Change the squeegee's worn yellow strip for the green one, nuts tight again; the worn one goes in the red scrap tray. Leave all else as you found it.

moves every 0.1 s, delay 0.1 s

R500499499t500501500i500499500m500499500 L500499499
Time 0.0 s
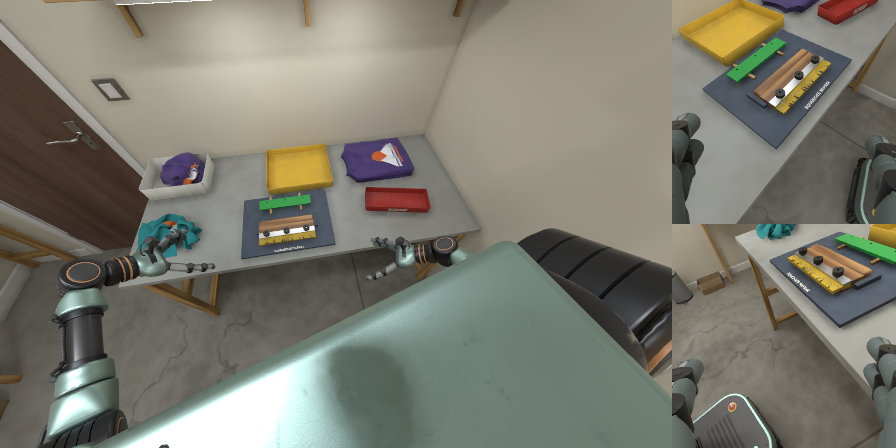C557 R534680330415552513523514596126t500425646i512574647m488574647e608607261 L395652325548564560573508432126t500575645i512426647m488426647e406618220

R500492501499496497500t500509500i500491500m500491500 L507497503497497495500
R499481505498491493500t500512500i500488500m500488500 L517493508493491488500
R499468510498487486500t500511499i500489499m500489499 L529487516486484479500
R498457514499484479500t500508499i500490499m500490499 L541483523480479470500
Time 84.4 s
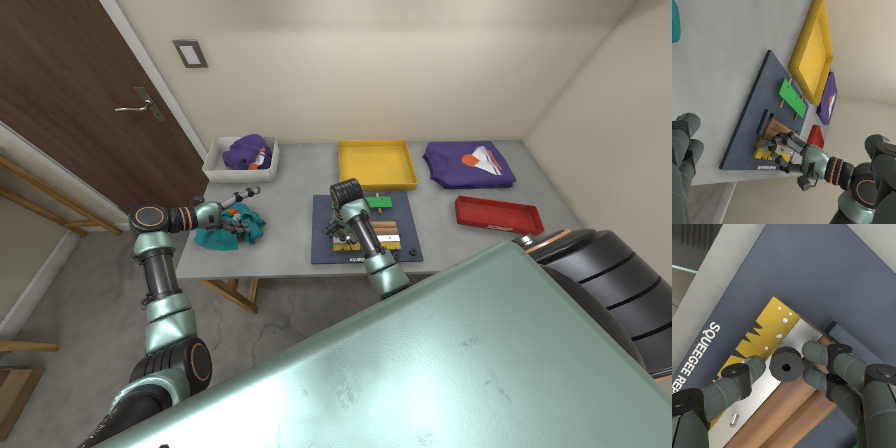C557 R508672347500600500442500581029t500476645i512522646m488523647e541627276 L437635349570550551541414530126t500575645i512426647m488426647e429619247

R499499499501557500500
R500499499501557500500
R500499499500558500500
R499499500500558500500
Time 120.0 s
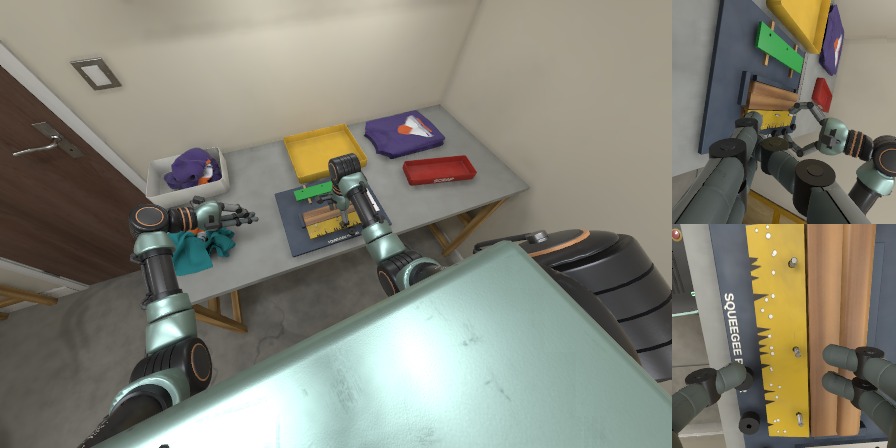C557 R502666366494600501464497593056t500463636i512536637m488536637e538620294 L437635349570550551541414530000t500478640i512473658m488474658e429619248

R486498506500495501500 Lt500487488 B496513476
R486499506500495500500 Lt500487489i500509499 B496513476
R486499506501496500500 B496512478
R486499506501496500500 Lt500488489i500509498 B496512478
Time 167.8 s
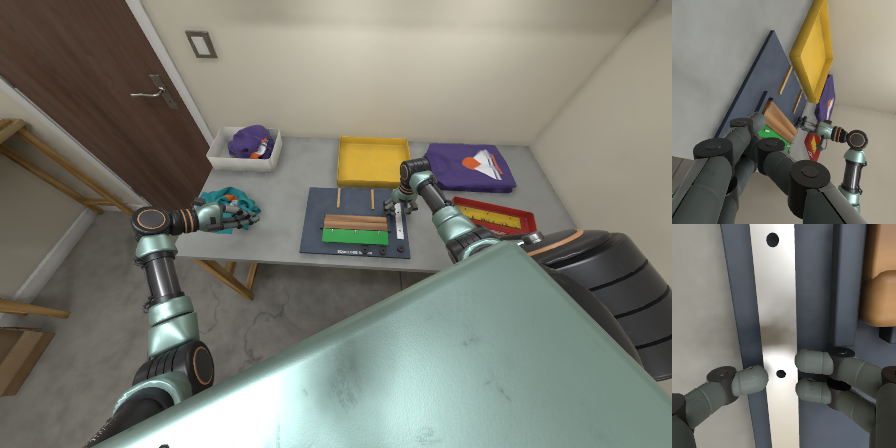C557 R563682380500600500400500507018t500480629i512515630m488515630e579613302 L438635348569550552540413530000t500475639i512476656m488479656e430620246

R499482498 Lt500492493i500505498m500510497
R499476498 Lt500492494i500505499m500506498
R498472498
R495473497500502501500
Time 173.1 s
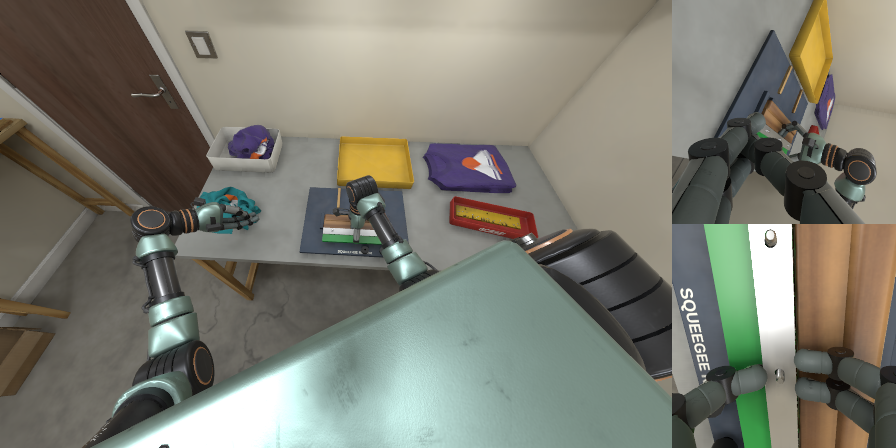C557 R519678355500600500506500600020t500478630i512516630m488516630e552626283 L438635348569550552540413530000t500473638i512476655m488480654e430620246

Rt500497499i500509500m500509500 Lt500490490
Rt500499499i500508500m500508500 Lt500492493
Lt500493494i500506499m500506499
Rt500501500
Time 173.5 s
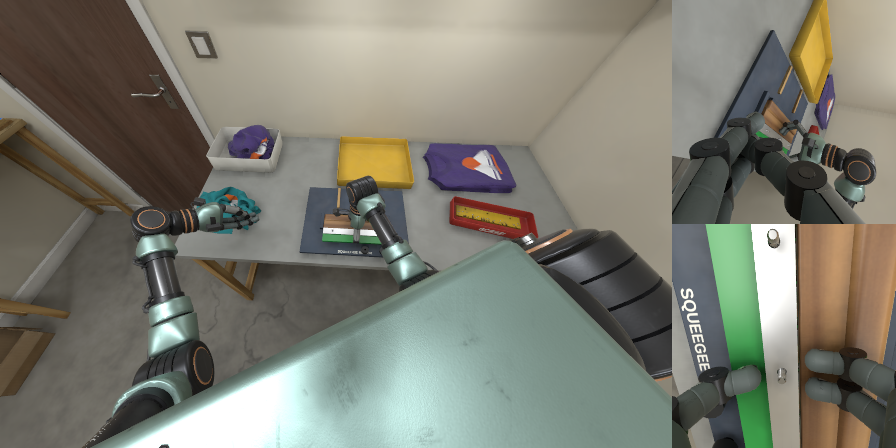C557 R519678355500600500506500600031t500475630i512524630m488524630e552626283 L438635348569550552540413530000t500474638i512476656m488479655e430620246

Rm500502501 Lt500492494
Ri500501501m500501501 Lm500505498
Ri500500501m500500501 Li500506500
Ri500499501 Li500506500
Rm500499501 Lt500493494
R501496499i500499501m500499501 Li500506499m500505500
R501489499i500498501m500499501 Lt500494494
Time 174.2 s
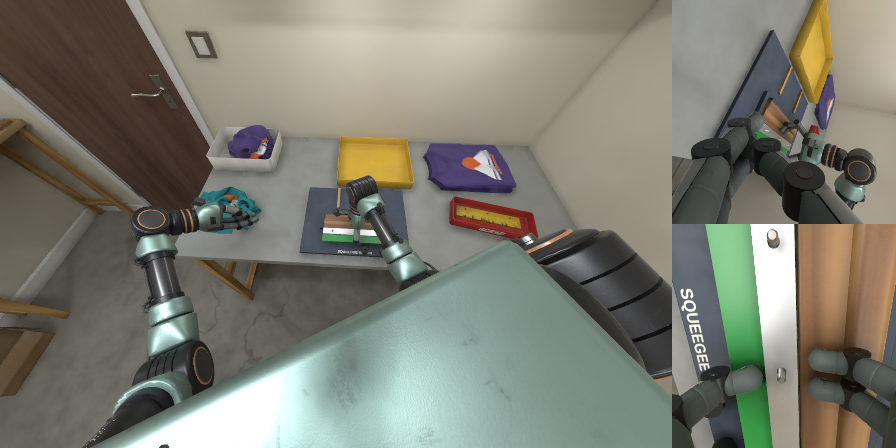C557 R519678355500600500506500600032t500476630i512525631m488525631e552626283 L438635348569550552540413530000t500473638i512475656m488480654e430620246

R500480499i500498500m500498500
R500475499 Lt500493493i500506499
R500475499 Lt500494495
R501480499 Li500506499
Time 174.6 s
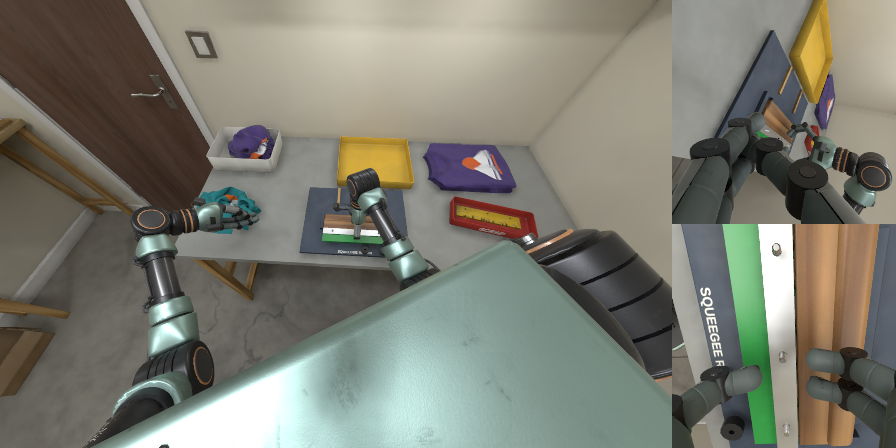C557 R519669355500600500506500600030t500476630i512523631m488523631e553626284 L438635348569550552540413530000t500474638i512476656m488480655e430620246

R501487499 Li500505498
Li500505499m500505499
Li500505499
hold
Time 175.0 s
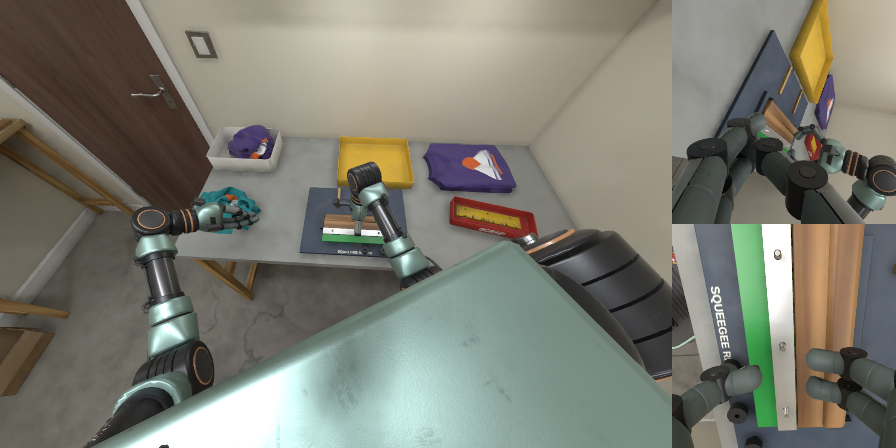C557 R519666355500600500506500600030t500476630i512523631m488523631e553626285 L438635348569550552540413530000t500474638i512476655m488480654e430620246

Li500506500m500505498
Rt500498502i500502502m500502502 Lt500493496
Rt500489510i500512510m500512510
Rt500470517i500531516m500531516 Lt500494495i500506500
Rt500461514i500538513m500539513 Li500506500m500505500
Rt500465506i500533506m500533506 Lt500494494
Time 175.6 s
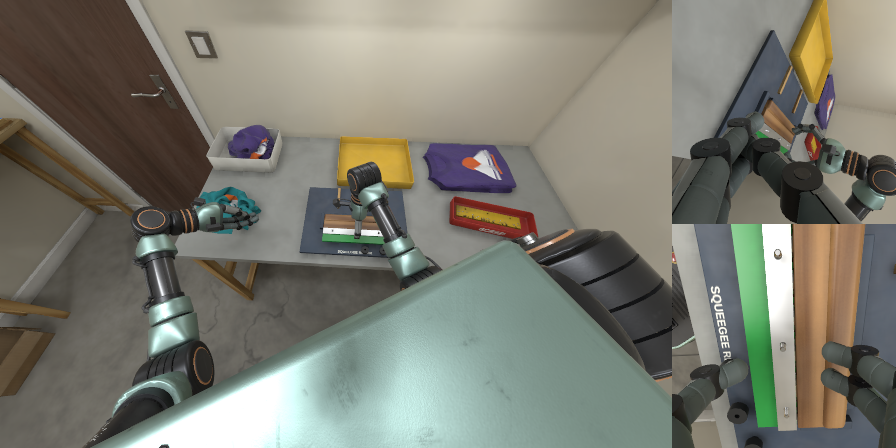C557 R519666355500600500506500600071t500456644i512544645m488544645e553626285 L438635348569550552540413530000t500473639i512475656m488480654e430620246

Rt500477499 Lt500493493i500508499m500505500
Ri500511499m500511499 Lt500494494i500506499m500505500
Ri500506499m500506499 Lt500490490m500505501
Lt500493493m500505500
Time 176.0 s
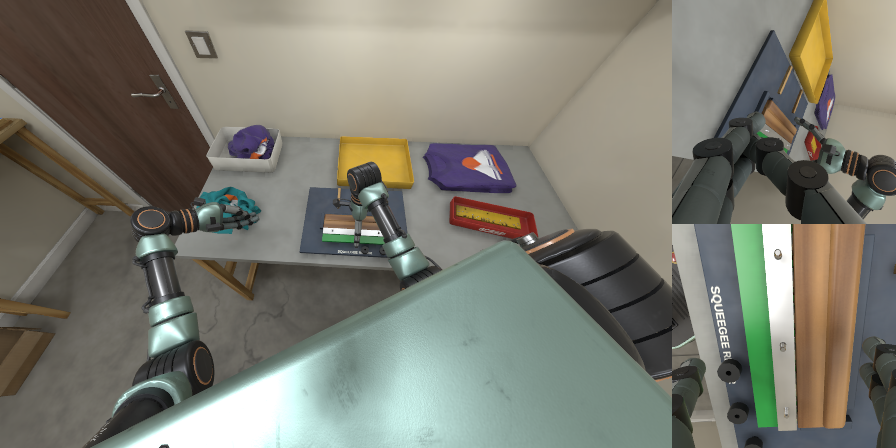C557 R519666355500600500506500600126t500426646i512573647m488573647e553626285 L438635348569550552540413530000t500474638i512476656m488480655e430620246

R504499496500490499500t500508500i500492500m500492500 Lt500493494i500505499
R512500491500473499500t500512500i500488500m500488500
R520501485500459500500t500511499i500490499m500490499 Lt500492494i500505499m500505498
R524502482500451501500t500508499i500491499m500491499 Lt500490493
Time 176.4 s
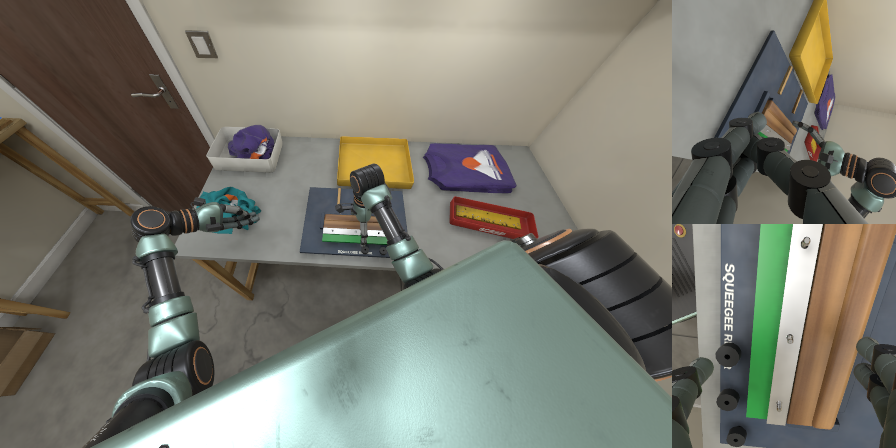C557 R523666353501600500479500598111t500435646i512564647m488564648e555626283 L438635348570550552540413530000t500475639i512477656m488480656e431620246

R526502481500447500500t500506499i500490499m500490499 Lt500491493
R526502481500445500500t500506500i500489500m500489500
R525502481500445500500t500506500i500488500m500488500 Lt500492494
R525501482500447500500t500507500i500488500m500488500 Lm500505498
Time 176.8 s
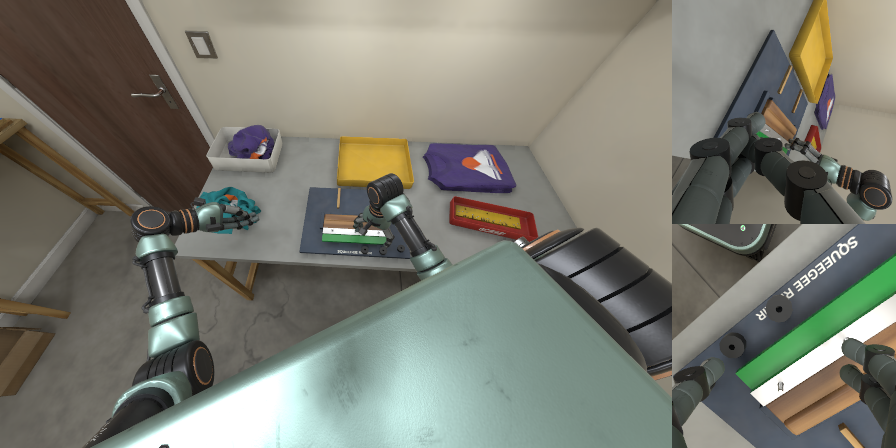C557 R533667345500600501416500554091t500443645i512552647m488552647e569626277 L438635348569550552540413530000t500474638i512476656m488480655e430620246

R523501483500450500500t500507500i500488500m500488500
R520501485499457500500t500508500i500488500m500488500
R514501489499470500500t500508500i500488500m500488500 Lt500494495i500506499m500505499
R507500494500486500500t500509500i500488500m500488500 Lt500493494m500505500
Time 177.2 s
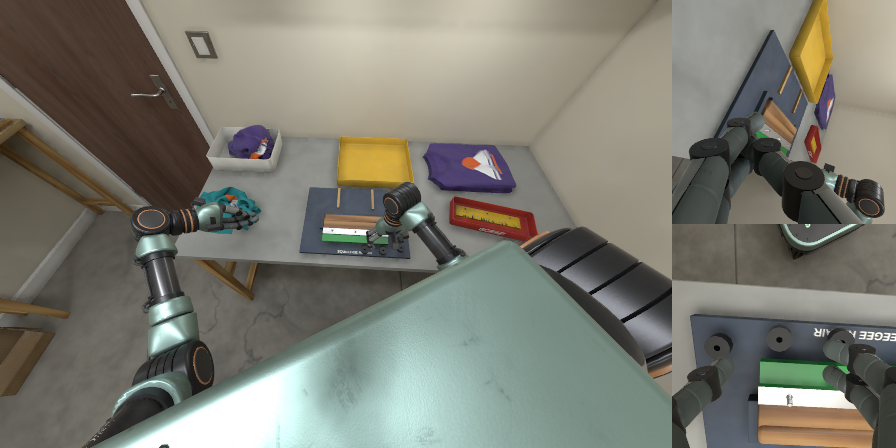C557 R543668338500600500401499485065t500453645i512536647m488536647e587620273 L438635348569550552540413530000t500473638i512475656m488480654e430620246

Rt500509500i500494500m500495500 Lt500494495i500506498
Rt500512500i500495500m500495500 Lt500494494m500506500
Rt500512500i500496500m500496500 Li500506499m500506500
Rt500504500i500499500m500499500 Lt500494495m500506499
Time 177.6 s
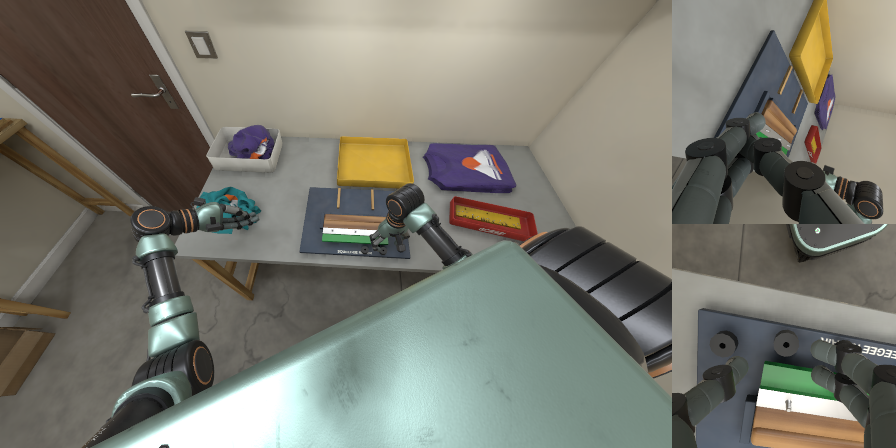C557 R544668338500600500402500482047t500464645i512529647m488529647e588620272 L438635348569550552540413530000t500473638i512476655m488479655e430620246

Rt500509498i500490498m500490498 Lt500494495i500506500
Rt500503500i500499500m500499500
Rt500510498i500493498m500493498 Lt500494495
Rt500522493i500485495m500485495 Li500506500
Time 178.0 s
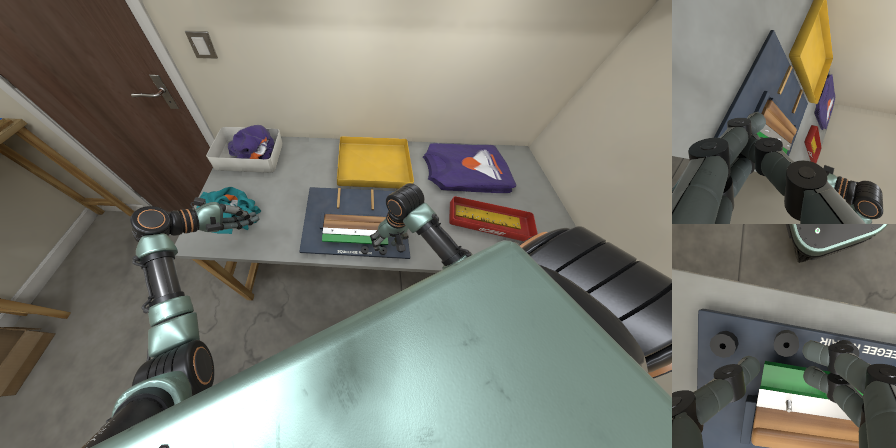C557 R544668338500600500402500482034t500472645i512523646m488524646e588620272 L438635348569550552540413530000t500474638i512476656m488480655e430620246

Rt500500501i500503501m500503501 Lt500494496m500505498
Li500506500
Rt500488504 Li500505500m500505499
Lt500491493
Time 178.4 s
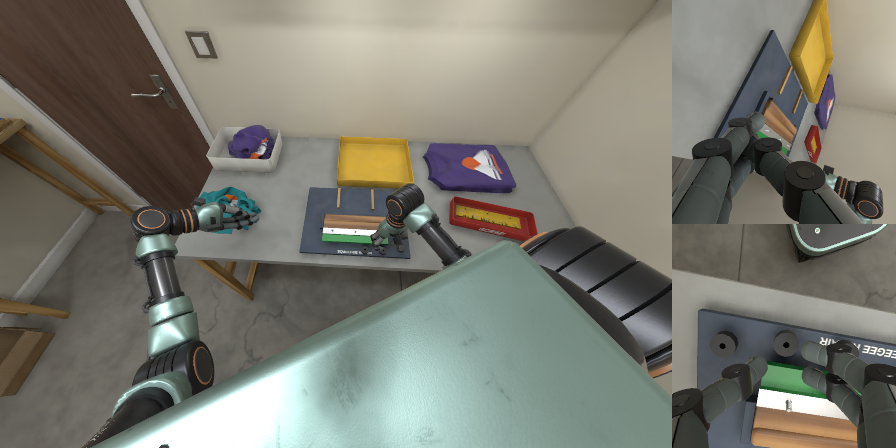C557 R544668338500600500402500482032t500475645i512524647m488525647e588620272 L438635348569550552540413530000t500474639i512475656m488481654e430620246

Lt500490491i500506499m500505500
R500503499 Li500507498m500505500
R500510498 Li500506499
R500516498 Lt500493493i500507499
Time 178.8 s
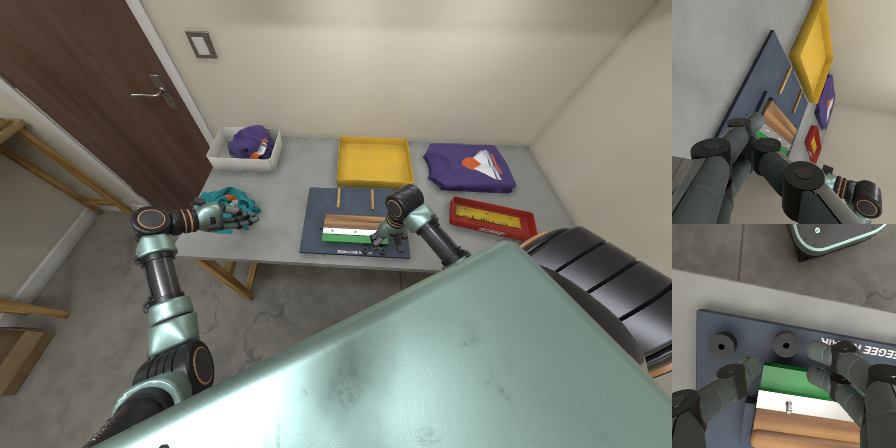C557 R544669338499600500402499482035t500473646i512526647m488526647e588620272 L438635348569550552540413530000t500473638i512475656m488479655e430620246

R500520498 Lt500491492i500506499m500506499
R500519498 Lt500493494
R500513499 Li500506498m500506498
R500507499 Lt500492494
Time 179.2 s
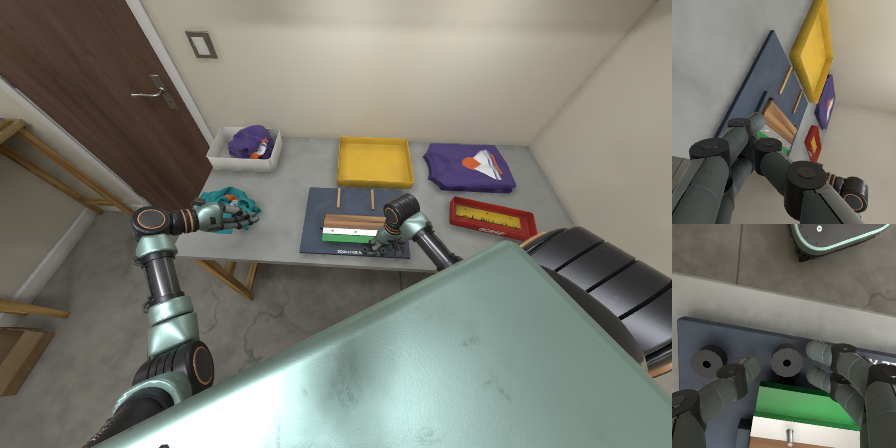C557 R544678337500600500402500482035t500473646i512526647m488526647e585622269 L438635348569550552540413530000t500474638i512476656m488480655e430620246

hold
R500500499500499499500 Li500506500
R500499499t500505500i500496500m500495500 Lt500493495
R500499499500500500500t500510500i500495500m500490500 Lt500491493
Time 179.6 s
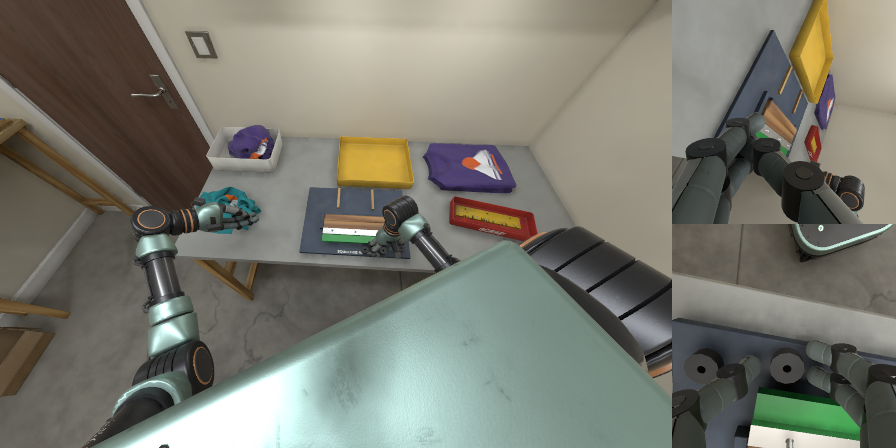C557 R544679337500600500402500481035t500473646i512526647m488526647e584623268 L438635348569550552540413530000t500473638i512476655m488480654e430620246

Rt500505500i500495500m500495500 Lt500493494i500506500
Rt500506500i500495500m500494500 Lt500492493
Ri500495500 Lt500493494
Rt500507497i500495498m500494498 Lt500492493
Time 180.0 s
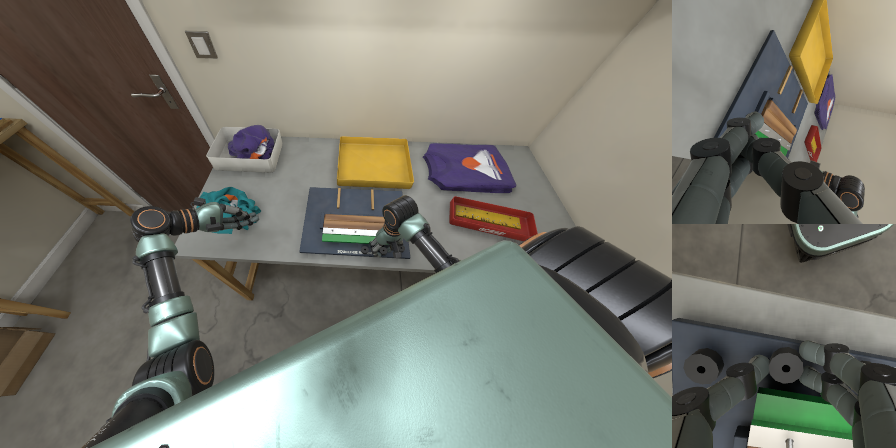C557 R544679337500600500402500482021t500481646i512520647m488519647e584623268 L438635348569550552540413530000t500473638i512475656m488480654e430620246

Rt500517492i500487495m500486494 Lt500493494i500507499
Rt500522489i500484493m500482492 Lt500491492
Rt500519492i500486495m500484494 Lt500493493i500506498m500505500
Rt500519491i500485494m500483493 Li500506498
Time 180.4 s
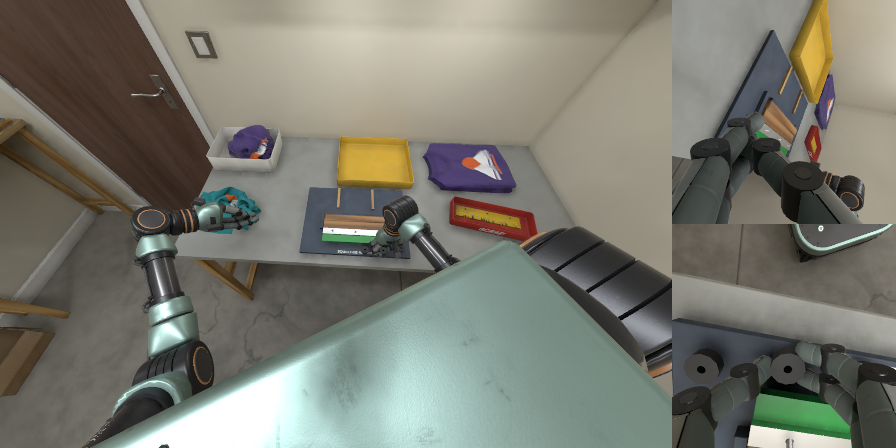C557 R544679337500600500402500482015t500484644i512517646m488516646e584623268 L438635348569550552540413530000t500473638i512475656m488480654e430620246

Rt500520491 Lt500491492i500506498m500506499
Lt500493494i500506499
hold
R500497499 Lt500493495i500506500
R500487499
R499477499500499500500 Li500506500m500505498
R496471503501494500500 Lt500492494i500506500
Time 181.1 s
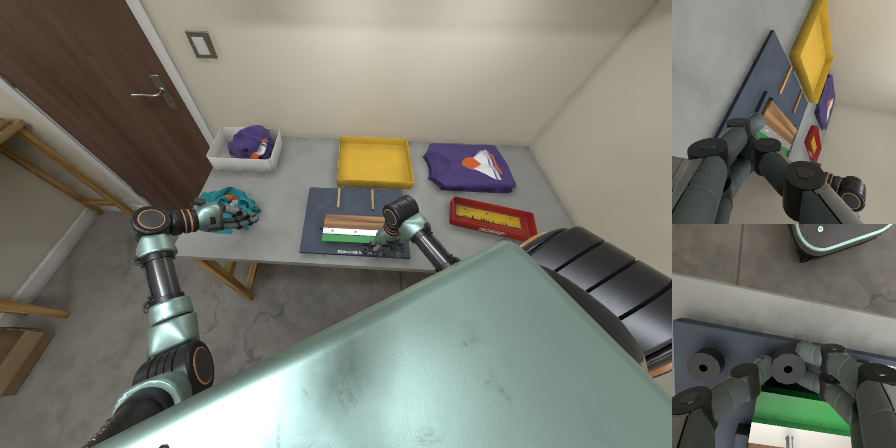C557 R544677337500600500402500482015t500485644i512517646m488516646e584622269 L438635348569550552540413530000t500473639i512476655m488480654e430620246

R491472506500486500500 Lt500493494i500506500m500505499
R484479511500471500500t500519492
R478488515500458500500 Lt500492492m500505500
R474492518500452500500t500520491i500484494m500482493 Lt500493493m500505500
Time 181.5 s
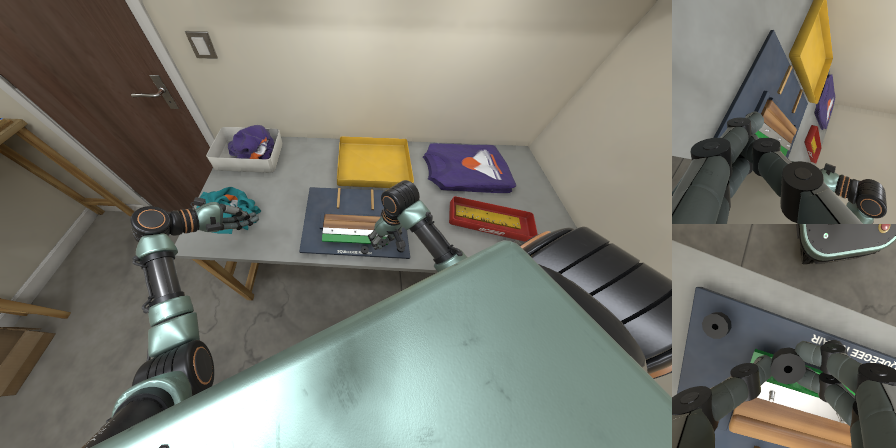C557 R540666340500600500409500459015t500484644i512517646m488516646e582623274 L438635348569550552540413530000t500473638i512475656m488480654e430620246

R473494518500452500500t500522489i500483493m500481492 Lt500491491i500506499m500505500
R473494518500450500500t500524487i500481492m500479491 Lt500493493i500508498
R473493519501448500500 Lt500492493i500506499
R475494518501453500500t500523488 Li500506499
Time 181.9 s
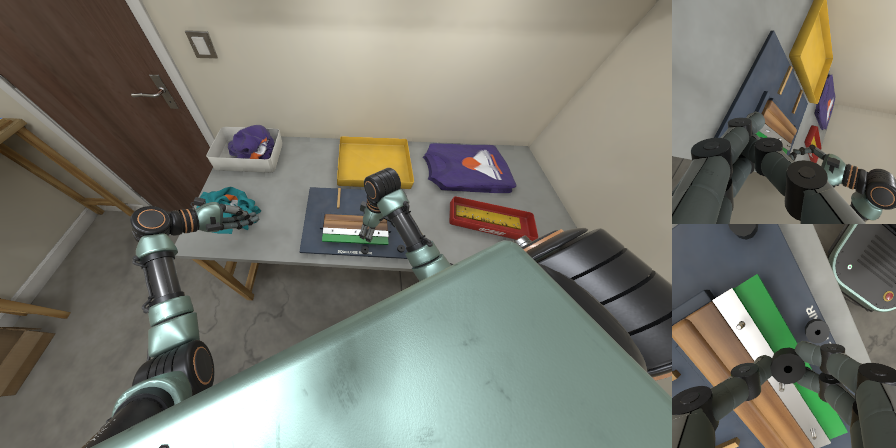C557 R527663350500600500468499405014t500485644i512517646m488516646e561626282 L438635348569550552540413530000t500474638i512477656m488480655e430620246

R479495515500460500500t500524488 Li500505499m500505499
R486496509500473500500 Lt500492494
R494497503501487500500 Li500505498
R499499500t500522489i500482493m500480492 Li500505499m500505498
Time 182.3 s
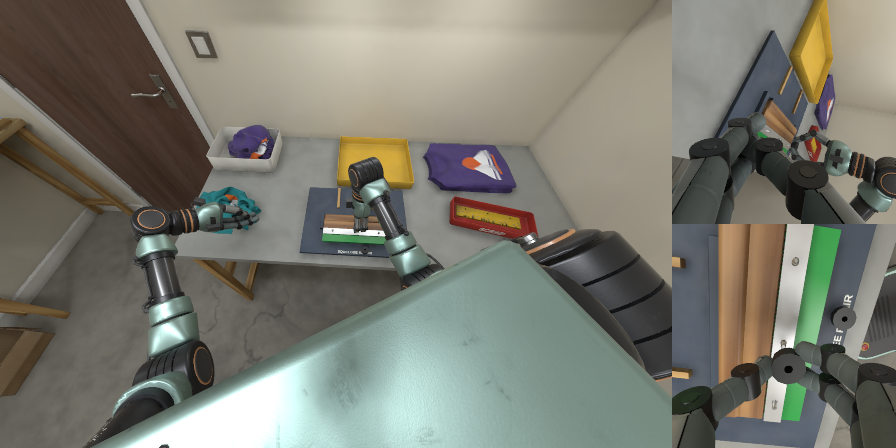C557 R519662355500600499518499402014t500485644i512517646m488516646e552625286 L438635348569550552540413530000t500474638i512477655m488480655e431620246

Rt500516493i500486495m500484494 Lt500492494
Lt500491493i500506500
R500504499 Lt500492494i500506500
R500514499i500487495 Lt500493495
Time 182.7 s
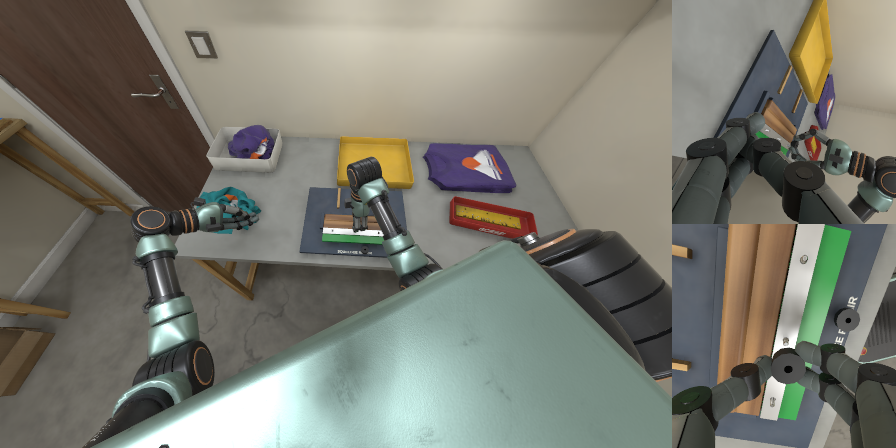C557 R519662356500600500519500402015t500484644i512517646m488516646e552625286 L438635348569550552540413530000t500473638i512475656m488480654e430620246

R500518499
R501515500500501500500 Lt500492493
R501511500 Lt500493494
R501509499 Lt500492492m500505500
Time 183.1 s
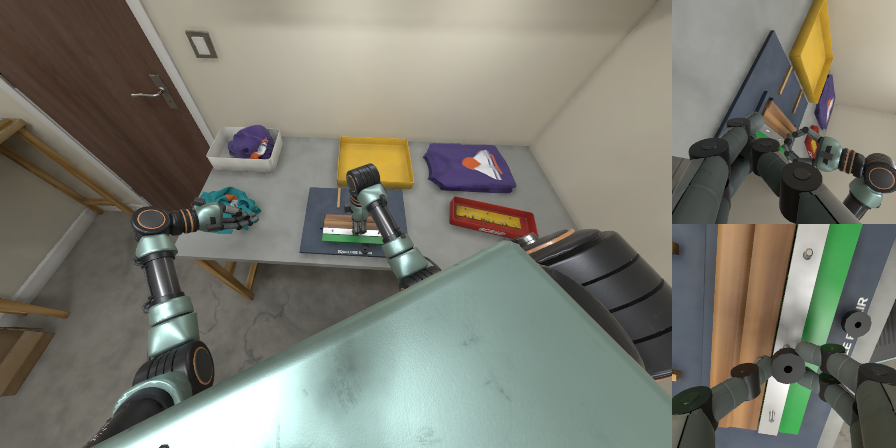C557 R519669356500600500518500402015t500484644i512517646m488516646e552626285 L438635348569550552540413530000t500472638i512475656m488480654e430620246

R500505499 Lt500493493
Lt500492492i500507498
Lt500493494
Lt500494495
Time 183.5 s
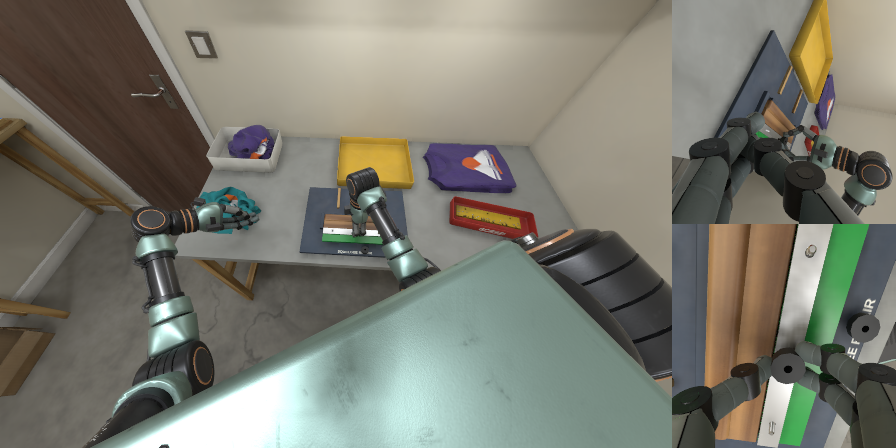C557 R519671356500600500518500402015t500484644i512517646m488516646e552626284 L438635348569550552540413530000t500473638i512476655m488480655e430620246

Lt500492494
Li500506500m500505499
R500501499 Lt500491493
R500503499 Lt500494496i500506500m500506498
R500503499 Lt500495496i500506500
R501502499500512500500
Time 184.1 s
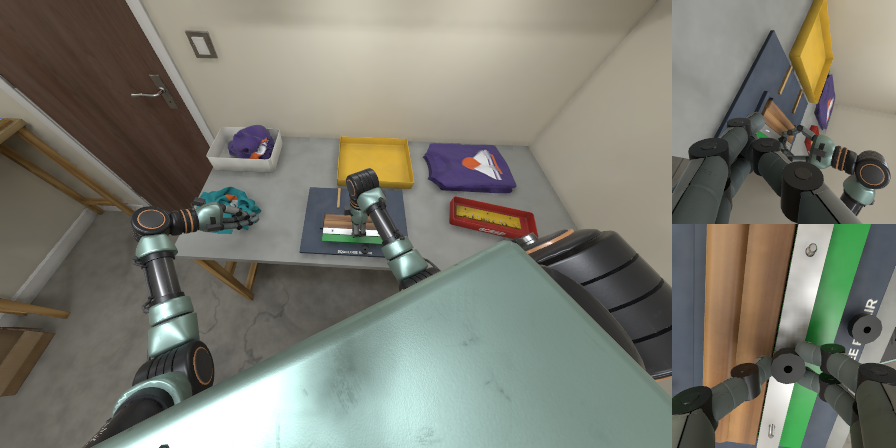C557 R519673356500600500518500402015t500484645i512517646m488516646e552626284 L438635348569550552540413530000t500473639i512475656m488480654e430620246

R501500499500535500500 Li500506500m500505499
R501500499500551500500t500518492i500486495 Lt500494495m500505500
R501500499500557500500t500516493i500488496m500485494
R501500499500557500500t500519491i500485495m500483493 Lt500494494i500506499m500505500
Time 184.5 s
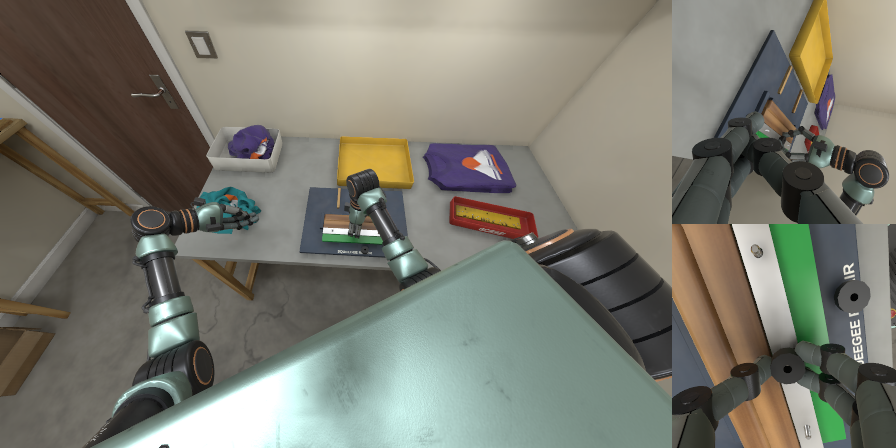C557 R519673356500600500455500411015t500484645i512517646m488516646e553626284 L438635348569550552540413530000t500473639i512475656m488480654e430620246

R501500498500558500500t500522490i500483494m500481492 Lm500505500
R501500498500558500500t500523488i500482493m500480491 Lt500493493i500507498m500505500
R500500498500558500500t500522489i500483493 Lt500493494i500505499
R500500498500558500500m500481492 Lt500491493i500505499
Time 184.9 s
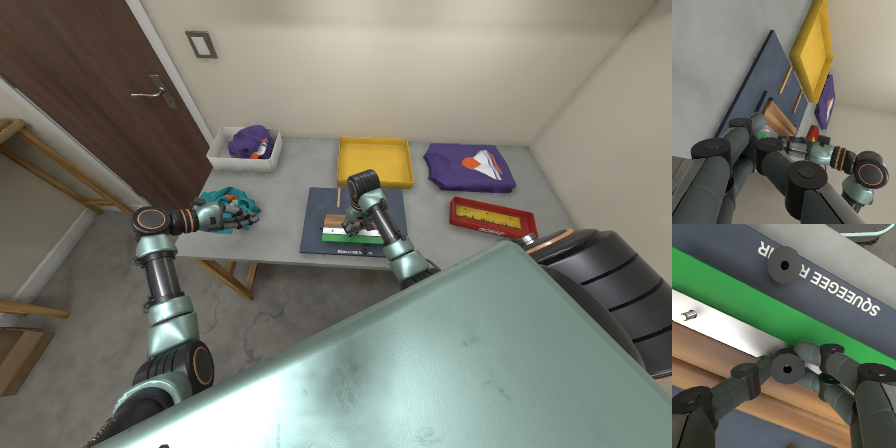C557 R520673355500600500406500465014t500484645i512516646m488516646e553626284 L438635348569550552540413530000t500474639i512477656m488480655e430620246

R500500498500558500500 Lt500493494i500505499
R499500499500557500500 Lm500505499
R499500499500557500500 Lt500493495i500505500m500505498
R499500499500558500500 Li500505500
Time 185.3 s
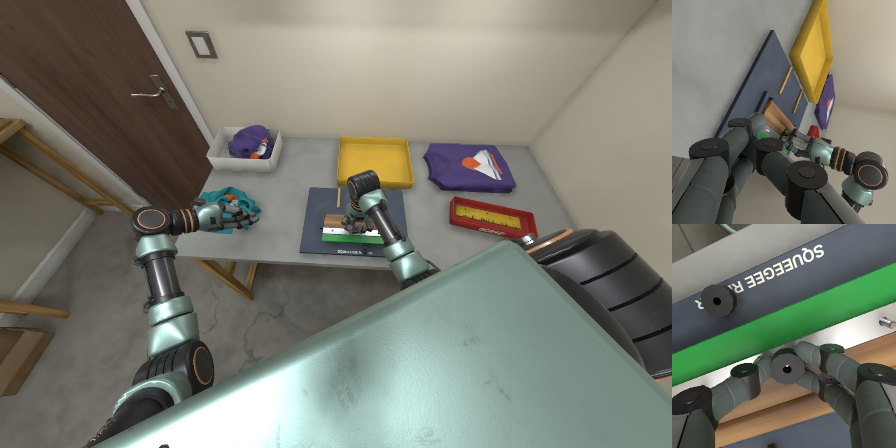C557 R520673355500600500412500548014t500484645i512516645m488516646e553626284 L438635348569550552540413530000t500474639i512477655m488480655e430620246

R499500499500558500500
R499500500500557500500 Lt500490491m500505499
R499500500500557500500 Lm500505500
R499500500500558500500 Lt500492493i500506499
